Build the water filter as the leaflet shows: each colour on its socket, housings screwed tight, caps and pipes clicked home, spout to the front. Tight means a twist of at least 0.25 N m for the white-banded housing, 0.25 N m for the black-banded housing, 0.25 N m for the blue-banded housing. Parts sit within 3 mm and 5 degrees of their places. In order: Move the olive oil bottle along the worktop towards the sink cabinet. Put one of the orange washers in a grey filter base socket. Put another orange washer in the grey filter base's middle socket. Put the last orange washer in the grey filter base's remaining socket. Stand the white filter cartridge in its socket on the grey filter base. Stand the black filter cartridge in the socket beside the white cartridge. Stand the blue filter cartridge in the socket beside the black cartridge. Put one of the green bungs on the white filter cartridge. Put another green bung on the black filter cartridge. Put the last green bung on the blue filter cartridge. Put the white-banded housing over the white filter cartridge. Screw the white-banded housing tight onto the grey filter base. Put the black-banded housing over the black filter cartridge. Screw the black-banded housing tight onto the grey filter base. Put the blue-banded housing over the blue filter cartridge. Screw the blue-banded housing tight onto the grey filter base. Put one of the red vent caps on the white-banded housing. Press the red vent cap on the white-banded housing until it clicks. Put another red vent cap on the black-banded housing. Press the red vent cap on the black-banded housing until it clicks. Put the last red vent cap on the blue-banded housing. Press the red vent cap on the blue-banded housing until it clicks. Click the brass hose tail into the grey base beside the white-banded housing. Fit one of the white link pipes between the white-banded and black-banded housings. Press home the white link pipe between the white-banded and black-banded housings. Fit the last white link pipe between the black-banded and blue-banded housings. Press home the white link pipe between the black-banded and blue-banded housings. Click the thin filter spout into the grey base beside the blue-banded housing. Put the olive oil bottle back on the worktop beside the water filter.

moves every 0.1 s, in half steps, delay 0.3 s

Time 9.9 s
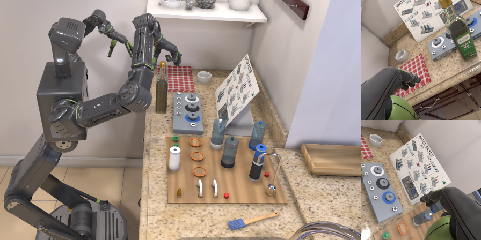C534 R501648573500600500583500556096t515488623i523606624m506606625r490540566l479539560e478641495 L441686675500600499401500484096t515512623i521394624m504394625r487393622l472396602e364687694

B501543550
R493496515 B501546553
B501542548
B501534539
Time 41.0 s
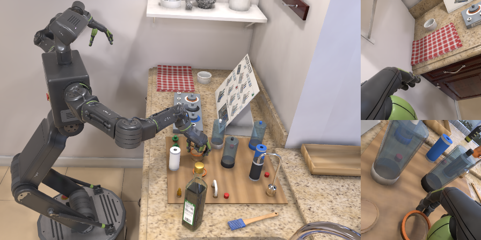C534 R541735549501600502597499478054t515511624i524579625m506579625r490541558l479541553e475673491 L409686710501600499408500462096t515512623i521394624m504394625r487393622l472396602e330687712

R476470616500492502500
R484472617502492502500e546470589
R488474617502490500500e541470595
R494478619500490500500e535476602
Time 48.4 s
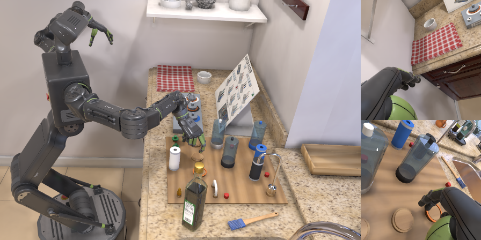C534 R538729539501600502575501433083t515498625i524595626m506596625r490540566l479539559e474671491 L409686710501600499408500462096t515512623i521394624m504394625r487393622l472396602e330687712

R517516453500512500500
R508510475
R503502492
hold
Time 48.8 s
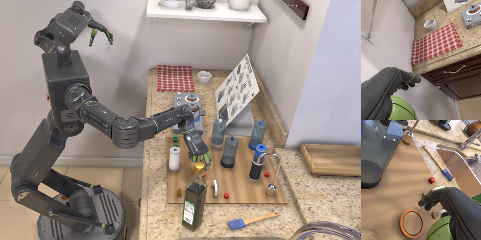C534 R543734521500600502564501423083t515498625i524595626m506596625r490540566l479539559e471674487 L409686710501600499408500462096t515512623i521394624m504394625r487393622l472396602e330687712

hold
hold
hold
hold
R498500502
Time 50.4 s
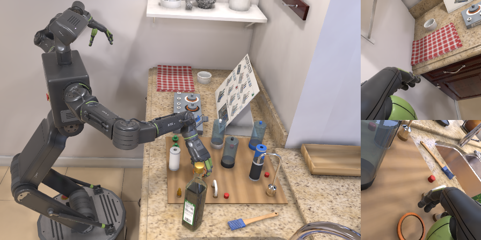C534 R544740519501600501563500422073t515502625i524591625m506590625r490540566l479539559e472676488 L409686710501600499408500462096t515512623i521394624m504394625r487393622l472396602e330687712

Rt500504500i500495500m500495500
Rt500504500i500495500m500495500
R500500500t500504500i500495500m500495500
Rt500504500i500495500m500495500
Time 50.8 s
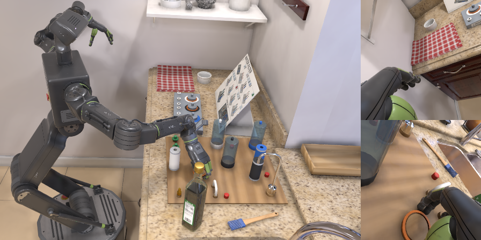C534 R544742519501600501563500422062t515507625i524585625m506584625r490540566l479539559e472676488 L409686710501600499408500462096t515512623i521394624m504394625r487393622l472396602e330687712

Rt500499500i500495500m500500499
Rt500502500i500499500m500499500
Rt500508500i500499500m500497500r500500499l500500499
Rt500513499i500497499m500494499r500500497l501500497
Ri499495499
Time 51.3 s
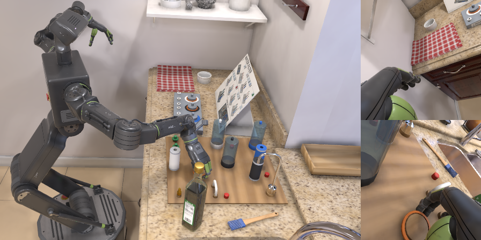C534 R545742519501600501563500422056t515508625i524579626m506580625r490540566l479539559e472676488 L409686710501600499408500462096t515512623i521394624m504394625r487393622l472396602e330687712

Rt501512499i499493499m500493498r500500497l501501497
R498494500m500493499r500500497l501501497
R496478502500498500500
R493462513500496500500r500500497l500500498
R484458535500490500500e498484500
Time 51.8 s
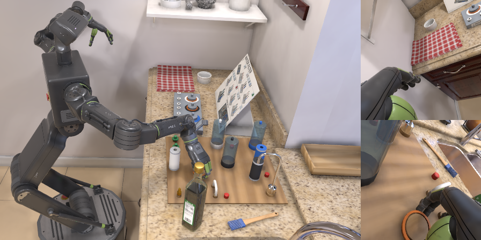C534 R544742519501600501563500422054t515511624i524579625m506579625r490540562l479539556e472676488 L409686710501600499408500462096t515512623i521394624m504394625r487393622l472396602e330687712

R476460560500484500500t500512499r500501497l500500498e504482506
R470460586500480500500e515480517
R467462605500476500500e526478530
R470464614500474500500r500501499l500501499e533472542
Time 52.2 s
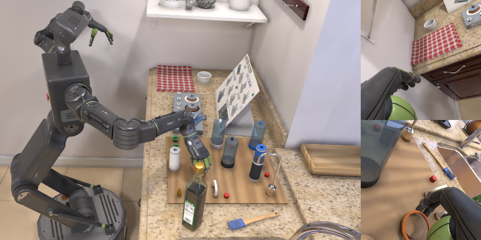C534 R542735524501600501567500426054t516511625i524579625m506579625r490540559l479540553e472673488 L409686710501600499408500462096t515512623i521394624m504394625r487393622l472396602e330687712

R476468618500474500500e540470553
R482472620500474500500e543470563
R488476619500474502500r499501499l500501499e543472571
R494480621500474502500e542476579
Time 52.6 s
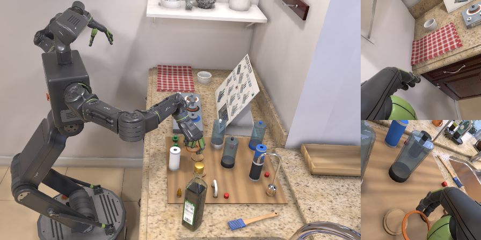C534 R535727548501600501580499439054t515510624i524579625m506579625r490542557l479540552e479668497 L409686710501600499408500462096t515512623i521394624m504394625r487393622l472396602e330687712

R498484620502474500500e538482584
R504490620502474500500e534488588
R510496620500474500500e531492594
R516506619500474500500e525496593
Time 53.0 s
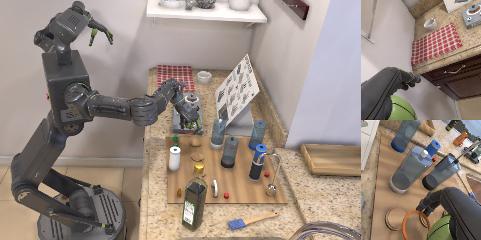C534 R533722574500600500590500456054t515510624i524579625m506579625r490543556l478542551e488662515 L409686710501600499408500462096t515512623i521394624m504394625r487393622l472396602e330687711

R522514613502474498500
R525526597502476498500
R523536575502480500500
R517540543502486500500
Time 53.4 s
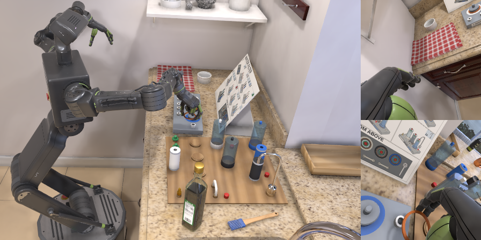C534 R536723601500600500597500475054t515510624i524579625m506579625r490543556l478542551e494662536 L409686711501600499408500462096t515512623i521394624m504394625r487393622l472396602e330687712

R509534517502490498500
R504518502
hold
hold
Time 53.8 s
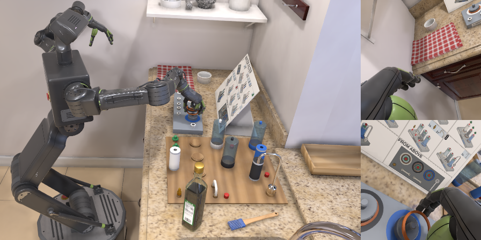C534 R540731616500600500599500488054t515510624i524579625m506579625r490543556l478542551e496667545 L409686711501600499408500462096t515512623i521394624m504394625r487393622l472396602e330687712

hold
hold
hold
R500498494
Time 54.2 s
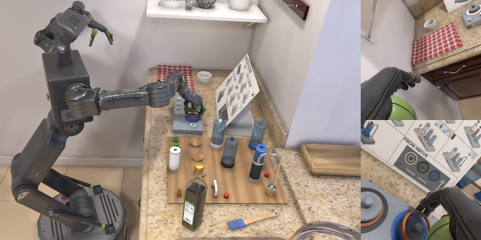C534 R541732616501600501599499489054t515510624i524579625m506579625r490543556l478542551e496668545 L409686711501600499408500462096t515512623i521394624m504394625r487393622l472396602e330687712

hold
hold
hold
R498498496498500500500
R498502496492498503500
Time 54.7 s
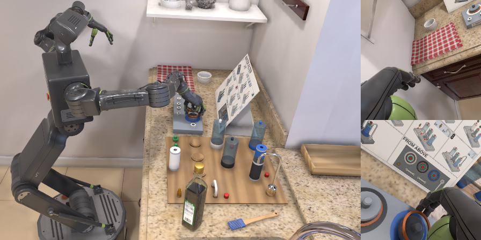C534 R541732616501600501599499489054t515510624i524579625m506579625r490543556l478542551e496668545 L409686711501600499408500462096t515512623i521394624m504394625r487393622l472396602e330687712

R500506498490498505500
R500510498494500502500
R500510498
R498508498
R498506498
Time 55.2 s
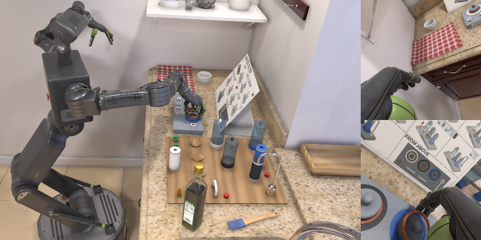C534 R541733616499600496600501490054t515510624i524579625m506579625r490543556l478542551e496668547 L409686711501600499408500462096t515512623i521394624m504394625r487393622l472396602e330687712

R498508498e500500506
R500510496e500500506
R500508496
R498508496
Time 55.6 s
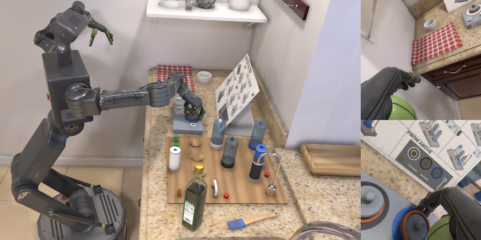C534 R541736616499600495599501490054t515511624i524579625m506579625r490543556l478542551e496669548 L409686711501600499408500462096t515512623i521394624m504394625r487393622l472396602e330687712

R498498496
hold
hold
hold
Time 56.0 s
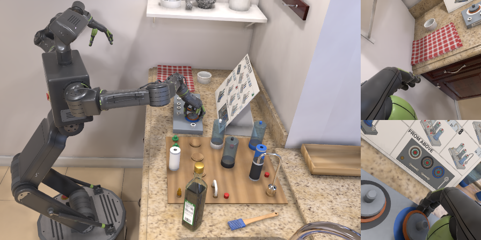C534 R541737616500600496599500490054t515510624i524579625m506579625r490543556l478542551e496669548 L409686711501600499408500462096t515512623i521394624m504394625r487393622l472396602e330687712

hold
hold
Rt500507500i500497500m500496499
Rt500501500i500499500m500499500
Rt500498500i500502500m500502500
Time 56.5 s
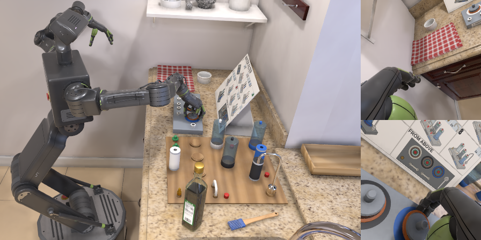C534 R541737616499600496599501490054t516510624i524579625m506579625r490543556l478542551e496669548 L409686711501600499408500462096t515512623i521394624m504394625r487393622l472396602e330687712

Rt500496500i500504500m500504500
R500498498t499493500i500509500m500510500r500499501l500499501
Ri500511500r501497503
Rt499498500r500498506l501498505
Ri500502500l501499504
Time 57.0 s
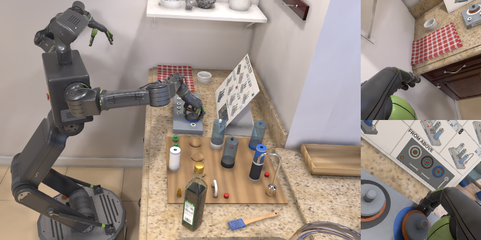C534 R541737616499600495599501490060t516507625i524582625m506582626r490543556l478542551e496669548 L409686711501600499408500462096t515512623i521394624m504394625r487393622l472396602e330687712

Ri500499500r500500503
Rr500500502l500500502
R498492496r500500502
R498478494r500500502l500500502
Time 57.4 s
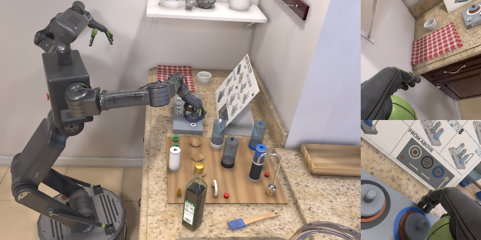C534 R541737616499600495599501490071t515504625i524590625m506589626r490540562l478540555e496669548 L409686711501600499408500462096t515512623i521394624m504394625r487393622l472396602e330687712

R497468486500504500500r500500502
R492468468500510500500r500500502l500500502
R484468445502516500500
R478464419502524500500r500500501
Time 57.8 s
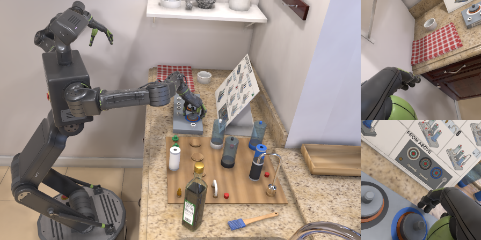C534 R540733614499600495599501489071t515504625i524590625m506589626r490540564l478540557e496667546 L409686711501600499408500462096t515512623i521394624m504394625r487393622l472396602e330687712

R475460401502530500500l501500501e485472427
R473460394502532500500e478470419
R470460390500532500500
R470462388500532500500
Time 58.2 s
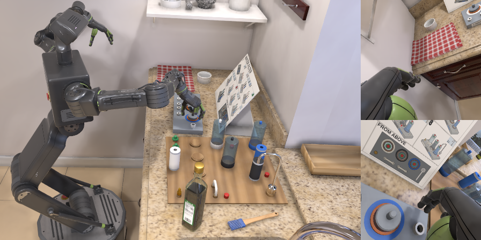C534 R536726599499600497596500472071t515504625i524590625m506590626r490540566l478539559e494663533 L409686711501600499408500462096t515512623i521394624m504394625r487393622l472396602e330687712

R470464388502532500500
R470466386502532500500
R468468386500532500500
R468470384500534500500e450506419
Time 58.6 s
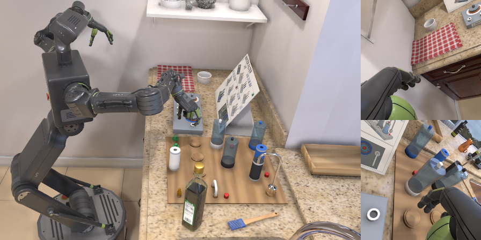C534 R530718575499600499587500450071t515504625i524590625m506590626r490540566l479539559e488660514 L409686711501600499408500462096t515512623i521394624m504394625r487393622l472396602e330687711

R470474386500534500500e449512425
R470480386500532500500e445522428
R470488390500530500500
R473498402500528500500
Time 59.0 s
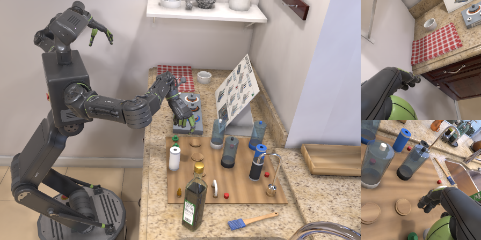C534 R523711550500600500572500430071t515504625i524590625m506590626r490540566l479539559e477662496 L409686710501600499408500462096t515512623i521394624m504394625r487393622l472396602e330687711

R481508423500522500500
R489518453498516500500
R494518476498510500500
R497510492
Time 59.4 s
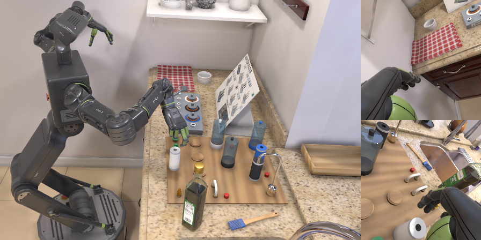C534 R518711529500600502556501417071t515504625i524590625m506590626r490540566l479539559e466670484 L409686710501600499408500462096t515512623i521394624m504394625r487393622l472396602e330687712

hold
hold
hold
hold
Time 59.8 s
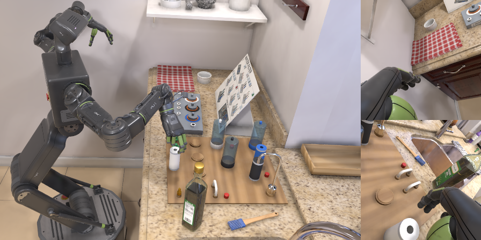C534 R517714526501600501553500415071t515504625i524590625m506590626r490540566l479539559e464672482 L409686710501600499408500462096t515512623i521394624m504394625r487393622l472396602e330687712

hold
R500500502
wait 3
R500522500t500504500i500494500m500495500
R502544502
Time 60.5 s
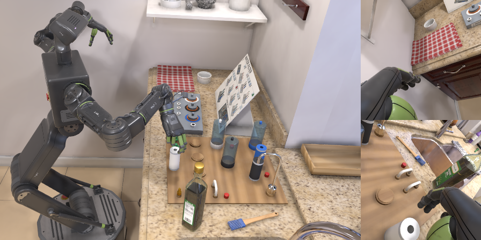C534 R517714526500600501553500415071t515504625i524590625m506590626r490540566l479539559e464672482 L409686710501600499408500462096t515512623i521394624m504394625r487393622l472396602e330687712

R502550500t500504500i500494500m500495500
R500542500t500504500i500494500m500495500
R498524500t500504500i500495500m500495500
Rt500504500i500495500m500495500
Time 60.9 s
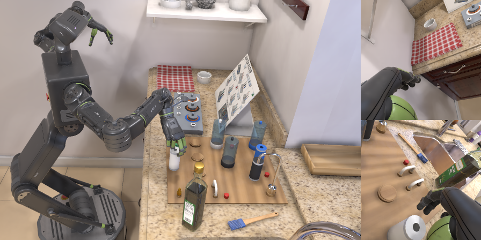C534 R517721527500600501553500415062t515507625i524584625m506585626r490540566l479539559e465674482 L409686710501600499408500462096t515512623i521394624m504394625r487393622l472396602e330687712

R500500500t500504500i500495500m500495500
Rt500504500i500495500m500494500
Rt500504500i500495500m500494500
Rt500504500i500495500m500494500
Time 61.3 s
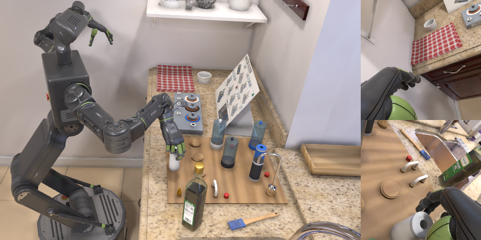C534 R517725527501600501552500415051t515512625i524578625m506579626r490540566l479539559e465674482 L409686710501600499408500462096t515512623i521394624m504394625r487393622l472396602e330687712

Rt500505500i500495500m500494500
Rt500505500i500495500m500494500
Rt500500499i500495500m500499500
Rt500508498i499498499m500496498r500500499
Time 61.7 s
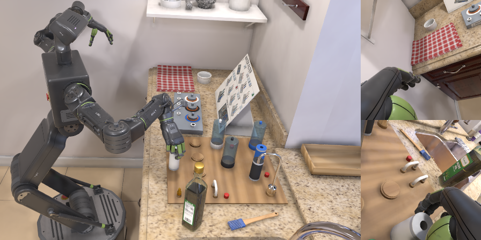C534 R517725527500600501552500415040t515516625i524571625m506571626r490540566l479539559e465674482 L409686710501600499408500462096t515512623i521394624m504394625r487393622l472396602e330687712

Rt501517497i499495499m500493497r500500497l500500497
Rt502521496i499494498m500492497
Ri499492498m500491497r500500497
Rt501520497i499490498m500489497r500500497l501501498
